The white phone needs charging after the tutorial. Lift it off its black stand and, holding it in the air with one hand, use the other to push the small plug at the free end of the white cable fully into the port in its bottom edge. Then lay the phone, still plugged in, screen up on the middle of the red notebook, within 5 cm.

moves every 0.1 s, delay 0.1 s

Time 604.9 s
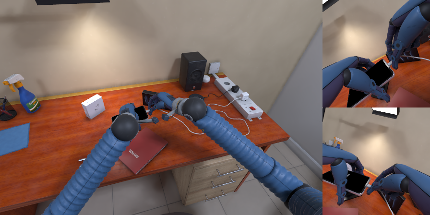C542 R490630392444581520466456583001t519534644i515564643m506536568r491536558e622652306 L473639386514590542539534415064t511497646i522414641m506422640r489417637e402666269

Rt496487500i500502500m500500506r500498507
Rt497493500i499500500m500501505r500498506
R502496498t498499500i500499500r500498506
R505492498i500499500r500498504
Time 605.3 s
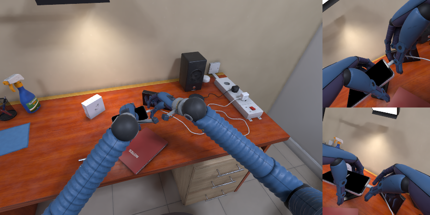C542 R490630392444581520466456583018t516519645i515568642m506535574r491533566e622652306 L473639386514589542539534414064t510497646i523414641m506422640r489417637e402666269

R510487498i500498500m501500503
R515483499i500497500
R522480502i500497500
R528477506m500500503e526478503 L500499497499500500500
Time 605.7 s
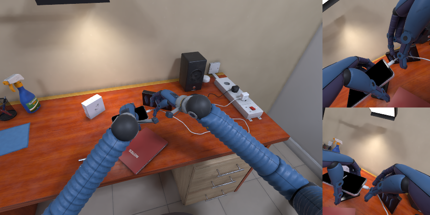C542 R494626392445581520466456583017t516519645i515566642m506536575r491531570e626649306 L473639386514589542539534414064t510496646i523414641m506422640r489417637e402666269

R535474511e530473502 L503501494497500499500
R538473513e533470501 L507504489494500498500e505500502
R538474513e533468500 L511507483490499497500e497495509
R535476512e530470499 L513511479487499496500e498495510
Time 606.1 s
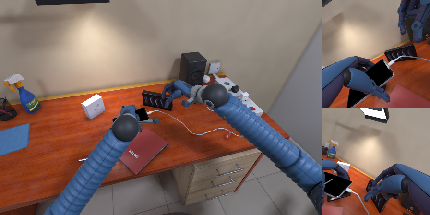C541 R514614397445581520466456583016t516519645i515564642m506536576r491531570e645633306 L479640383516592536539528412064t510496646i523414641m506422640r489417637e405665270

R526481509e522477499 L515512477485499496500e509500506
R517487506e514485499 L516513476485499495500e508499507
R508493502e507493499 L515513477485499495500e501496509
Re502498500 L512513480487499496500e495493510
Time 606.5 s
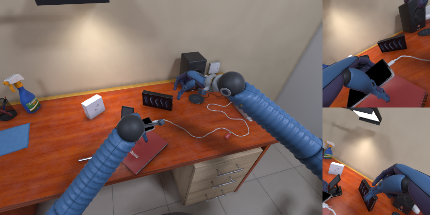C541 R524607401445581520466456583016t516519645i515564642m506536576r491531570e652626306 L486647372523596517542506410064t510496646i523414641m506422640r489417637e406664272

L510513485490500498500t502473501r501506500e491492509
R499498499 L506513490493500499500e493495504
L502512494e498500498
L500510497e499503495
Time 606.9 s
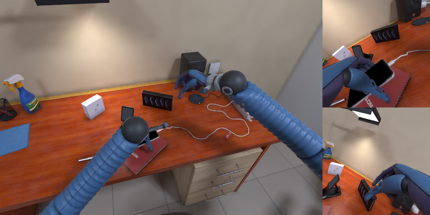C541 R524607401445581520466456583016t516519645i515564642m506536576r491531570e652626306 L490653366526597505543493410066t510498646i523414641m506422640r490417637e403663273

L500507499e499502496
L500504499e500501498
L499501499e500501499
Le500501500
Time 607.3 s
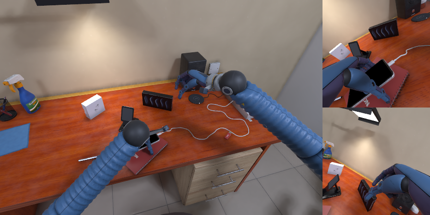C541 R524607401445581520466456583016t516519645i515564642m506536576r491531570e652626306 L490657366526597504543493410066t510498646i523414641m506422640r490417637e403663272

hold
hold
L500498499
L500500499
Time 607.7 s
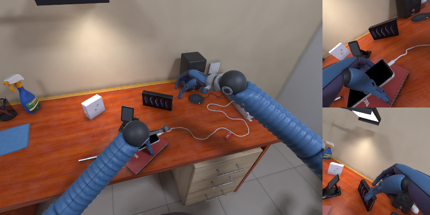C541 R524607401445581520466456583016t516519645i515564642m506536576r491531570e652626306 L490657366526597504543493410066t510499646i523414641m506422640r490417637e403663272

L500501499
L499502499
L499498499
Lt503471502m500506500r499505500
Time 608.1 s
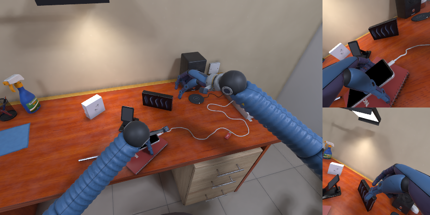C541 R524607401445581520466456583016t516519645i515564642m506536576r491531570e652626306 L490657366525597505543493410066t510499646i523414641m506422640r490417637e403663272

hold
hold
hold
Li498525497m500507499r500506500
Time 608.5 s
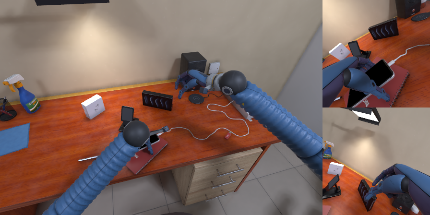C541 R524607401445581520466456583016t516519645i515564642m506536576r491531570e652626306 L490657366525597505543493410063t511496647i523414641m506422641r490417637e403663272

Lt502482501i498520498m500504499r500504500
Lt502492501i499516499m500501500r500503500
Lt502499500i499511500m500499500r500502500
Lt501500500i499509500m500498501
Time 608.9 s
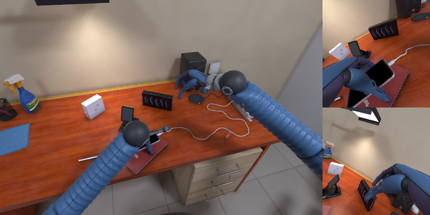C541 R524607401445581520466456583016t516519645i515564642m506536576r491531570e652626306 L490657366525597505543493410067t512500646i522415641m506422641r490417637e403663272

Lt501501500i499506501m500497501r500501500
Lt501501500i500505500m500498500
Lt501501500i500504500
Lt501501500i500503500r500499500
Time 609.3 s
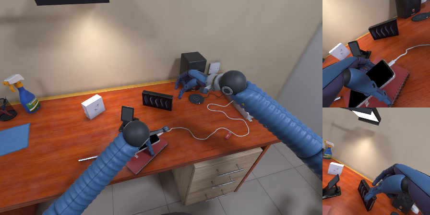C541 R524607401445581520466456583016t516519645i515564642m506536576r491531570e652626306 L490657366525597505543493410074t512506645i522416642m506420642r490418637e403663272

Li500502500m500499500r501500500
Lt501500500
Lt502499498i501502500r500501500
L500498499500500499500r499500500
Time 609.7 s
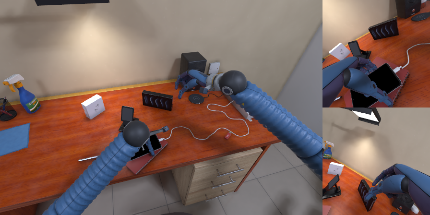C541 R524607401445581520466456583016t516519645i515564642m506536576r491531570e652626306 L490657366525597504543493410074t513507645i522417642m506419641r490418637e403663272

Lr499500500
hold
hold
L499499499
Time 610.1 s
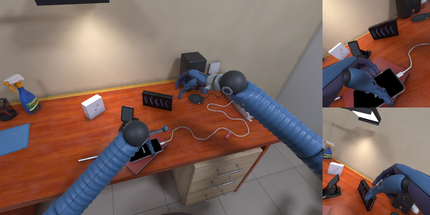C541 R524607401445581520466456583016t516519645i515564642m506536576r491531570e652626306 L490657366526596504543492410073t515507642i523419642m506419641r489418637e403664272

hold
hold
hold
hold
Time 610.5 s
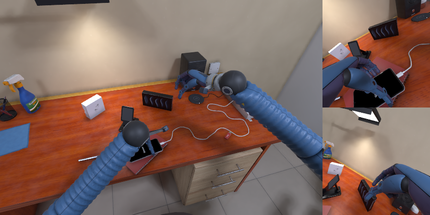C541 R524607401445581520466456583016t516519645i515564642m506536576r491531570e652626306 L490657366526596504543493410073t515507642i523419642m506419641r490418637e403664272

hold
hold
hold
hold
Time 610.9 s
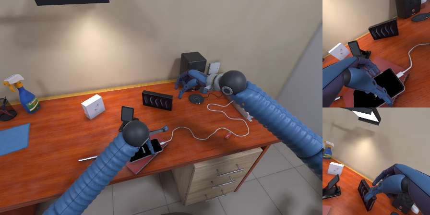C541 R524607401445581520466456583016t516519645i515564642m506536576r491531570e652626306 L490657366526596504543493410073t515507642i523419642m506419641r490418637e403664272

hold
hold
hold
hold
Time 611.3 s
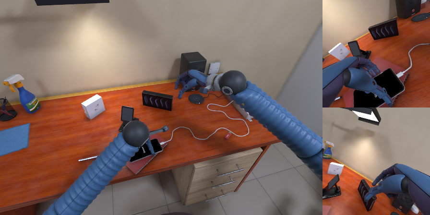C541 R524607401445581520466456583016t516519645i515564642m506536576r491531570e652626306 L490657366526596504543493410073t515507642i523419642m506419641r490418637e403664272

hold
hold
hold
hold
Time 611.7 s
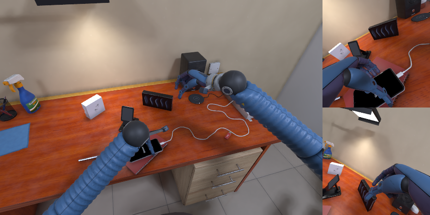C541 R524607401445581520466456583016t516519645i515564642m506536576r491531570e652626306 L490657366526596504543493410073t515507642i523419642m506419641r490418637e403664272

hold
hold
hold
hold
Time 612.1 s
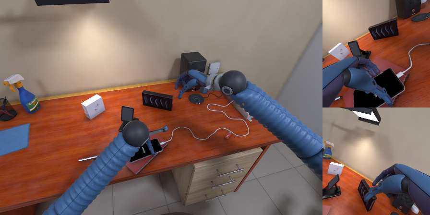C541 R524607401445581520466456583016t516519645i515564642m506536576r491531570e652626306 L490657366526596504543493410073t515507642i523419642m506419641r490418637e403664272

hold
hold
hold
hold
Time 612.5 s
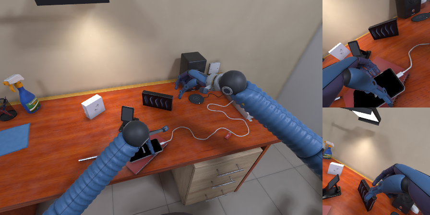C541 R524607401445581520466456583016t516519645i515564642m506536576r491531570e652626306 L490657366526596504543493410073t515507642i523419642m506419641r490418637e403664272

hold
hold
hold
hold
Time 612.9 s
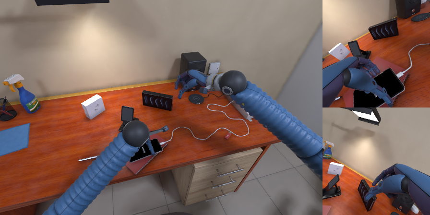C541 R524607401445581520466456583016t516519645i515564642m506536576r491531570e652626306 L490657366526596504543493410073t515507642i523419642m506419641r490418637e403664272

Lt500502501i500497500m500497500r500497501
Lt500505502i500491501m500491501r500491501
Lt500505499i500487500m500486500r500489501
Lt500507498i500489500m500488501r500488500
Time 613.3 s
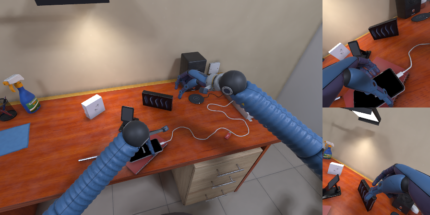C541 R524607401445581520466456583016t516519645i515564642m506536576r491531570e652626306 L490657366526596505543493410078t515508644i523415642m506416642r490417638e403664272

Lm499490500r500488499
Lt500502499r500490499
Lm499494501r500493500
Lt500498500r500500501
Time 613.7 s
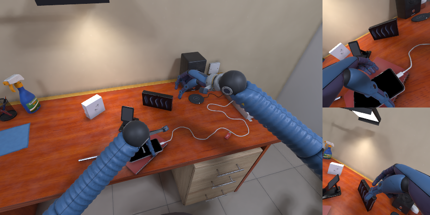C541 R524607401445581520466456583016t516519645i515564642m506536576r491531570e652626306 L490657366526596505543493410096t515515642i523404642m506405641r490401637e403664272

L499497499t500503499i500497500m500492501r500500501
L499494499t500503499
L499488499t500502499m500494500
L499482499m500502500
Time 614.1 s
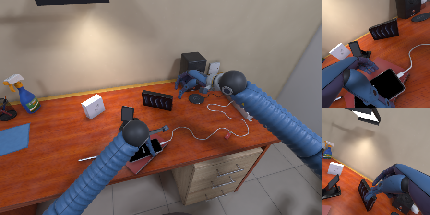C541 R524607401445581520466456583016t516519645i515564642m506536576r491531570e652626306 L490656366526596505543493410102t515516642i523402642m506398643r490400638e403663272

L495476497m500504500
L490473494
L483470490m500502500e491493508
L478469487e486492506
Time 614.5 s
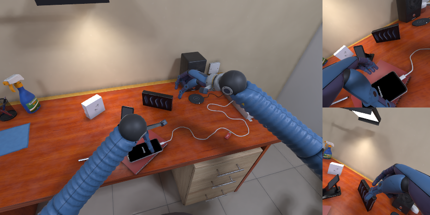C541 R524607401445581520466456583016t516519645i515564642m506536576r491531570e652626306 L488647365526596505543493410100t515516641i523401642m506400642r490400638e403662275

L474467486e485491504
L472467485e485491503
L473468486
L476472487
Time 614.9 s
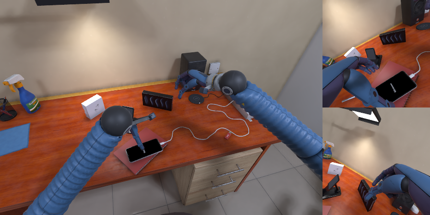C541 R524607401445581520466456583016t516519645i515564642m506536576r491531570e652626306 L476633359526596505543493410100t515516641i523401642m506401642r490400638e395658277

L482478490
L488485493
L493492496
hold
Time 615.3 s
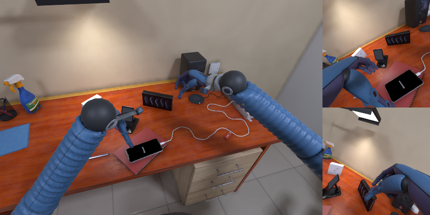C541 R524607401445581520466456583016t516519645i515564642m506536576r491531570e652626306 L470625356526596505543493410100t515516641i523401642m506401642r490400638e393656278

hold
hold
hold
hold
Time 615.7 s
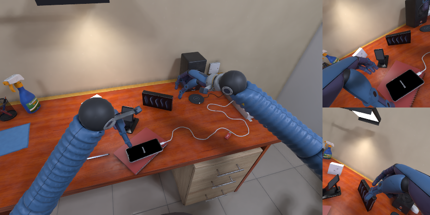C541 R524607401445581520466456583016t516519645i515564642m506536576r491531570e652626306 L470625355526596504543492410100t515516641i523401642m506401642r490400638e393656278

hold
hold
hold
hold
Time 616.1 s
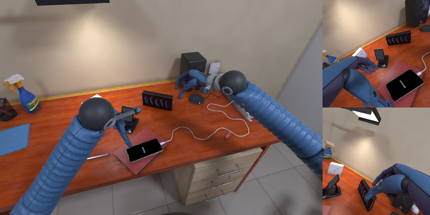C541 R524607401445581520466456583016t516519645i515564642m506536576r491531570e652626306 L470625355526596504543492410100t515516641i523401642m506401642r490400638e393656278

hold
hold
hold
hold
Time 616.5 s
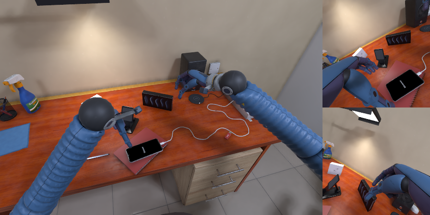C541 R524607401445581520466456583016t516519645i515564642m506536576r491531570e652626306 L470625355526596504543492410100t515516641i523401642m506401642r490400638e393656278

hold
hold
hold
hold
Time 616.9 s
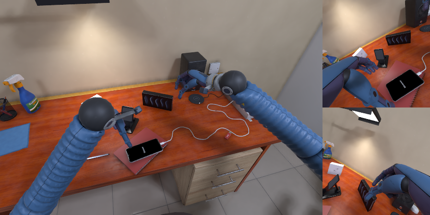C541 R524607401445581520466456583016t516519645i515564642m506536576r491531570e652626306 L470625355526596504543492410100t515516641i523401642m506401642r490400638e393656278

hold
hold
hold
hold
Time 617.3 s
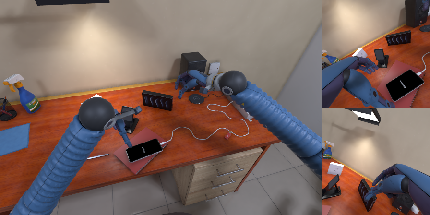C541 R524607401445581520466456583016t516519645i515564642m506536576r491531570e652626306 L470625355526596504543492410100t515516641i523401642m506401642r490400638e393656278

hold
hold
hold
hold
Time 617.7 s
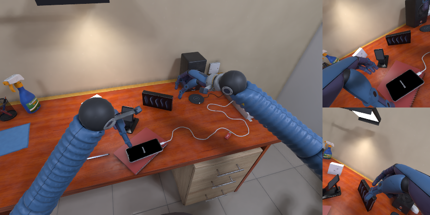C541 R524607401445581520466456583016t516519645i515564642m506536576r491531570e652626306 L470625355526596504543492410100t515516641i523401642m506401642r490400638e393656278

hold
hold
hold
hold
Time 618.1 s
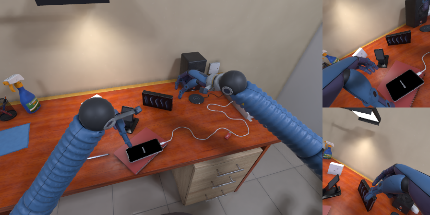C541 R524607401445581520466456583016t516519645i515564642m506536576r491531570e652626306 L470625355526596504543492410100t515516641i523401642m506401642r490400638e393656278

hold
hold
hold
hold
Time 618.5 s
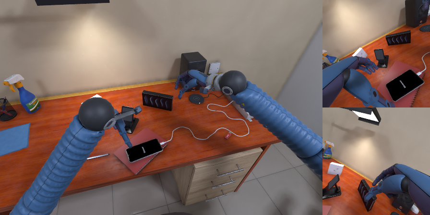C541 R524607401445581520466456583016t516519645i515564642m506536576r491531570e652626306 L470625355526596504543492410100t515516641i523401642m506401642r490400638e393656278

hold
hold
hold
hold
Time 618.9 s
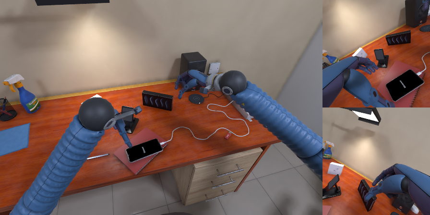C541 R524607401445581520466456583016t516519645i515564642m506536576r491531570e652626306 L470625355526596504543492410100t515516641i523401642m506401642r490400638e393656278

hold
hold
hold
hold
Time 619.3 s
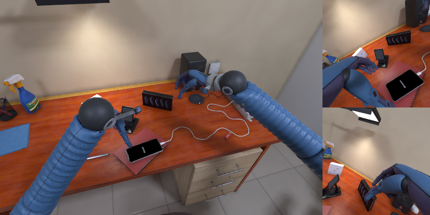C541 R524607401445581520466456583016t516519645i515564642m506536576r491531570e652626306 L470625355526596504543492410100t515516641i523401642m506401642r490400638e393656278

hold
hold
hold
hold
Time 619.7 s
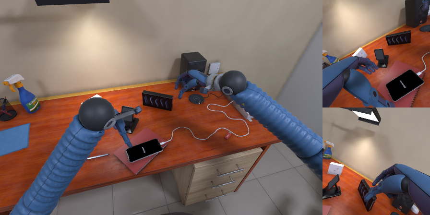C541 R524607401445581520466456583016t516519645i515564642m506536576r491531570e652626306 L470625355526596504543492410100t515516641i523401642m506401642r490400638e393656278

hold
hold
hold
hold
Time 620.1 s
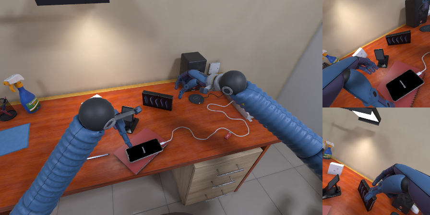C541 R524607401445581520466456583016t516519645i515564642m506536576r491531570e652626306 L470625355526596504543492410100t515516641i523401642m506401642r490400638e393656278

hold
hold
hold
hold
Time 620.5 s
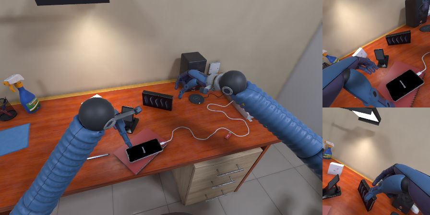C541 R524607401445581520466456583016t516519645i515564642m506536576r491531570e652626306 L470625355526596504543492410100t515516641i523401642m506401642r490400638e393656278

hold
hold
hold
hold
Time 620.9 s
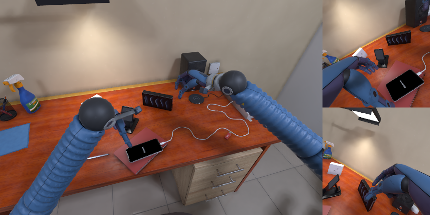C541 R524607401445581520466456583016t516519645i515564642m506536576r491531570e652626306 L470625355526596504543492410100t515516641i523401642m506401642r490400638e393656278

hold
hold
hold
hold
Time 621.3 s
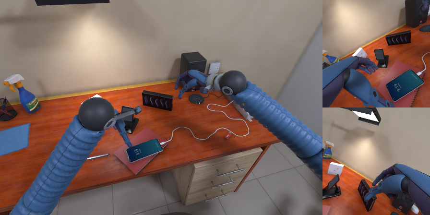C541 R524607401445581520466456583016t516519645i515564642m506536576r491531570e652626306 L470625355526596504543492410100t515516641i523401642m506401642r490400638e393656278

hold
hold
hold
hold
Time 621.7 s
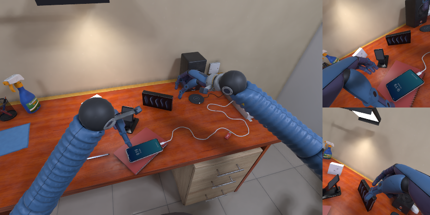C541 R524607401445581520466456583016t516519645i515564642m506536576r491531570e652626306 L470625355526596504543492410100t515516641i523401642m506401642r490400638e393656278

hold
hold
hold
hold
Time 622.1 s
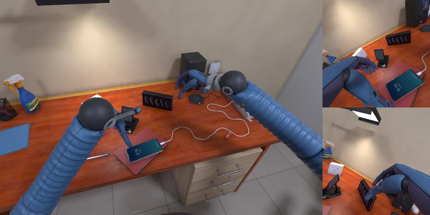C541 R524607401445581520466456583016t516519645i515564642m506536576r491531570e652626306 L470625355526596504543492410100t515516641i523401642m506401642r490400638e393656278

hold
hold
hold
hold
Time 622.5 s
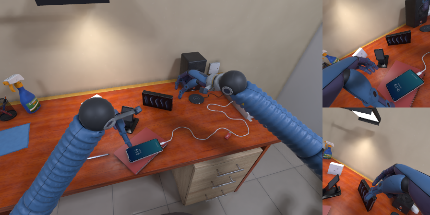C541 R524607401445581520466456583016t516519645i515564642m506536576r491531570e652626306 L470625355526596504543492410100t515516641i523401642m506401642r490400638e393656278

hold
hold
hold
hold
